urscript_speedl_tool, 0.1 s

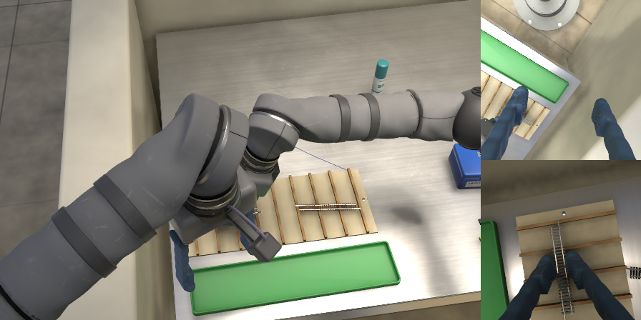R -47 913 576, -34 94 -6, -13 2 99, 14. L -46 696 365, 0 100 0, -85 0 -52, 84. Camera 956, -2 79 61, 100 2 0

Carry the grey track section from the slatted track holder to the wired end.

speedl(in_tool([-0.006, 0.141, -0.022, -0.26, -0.23, 0.89]), a=5) # right
rq_move(240) # right
speedl(in_tool([0.000, 0.000, 0.000, 0.00, 0.00, 0.00]), a=5) # left
rq_move(165) # left
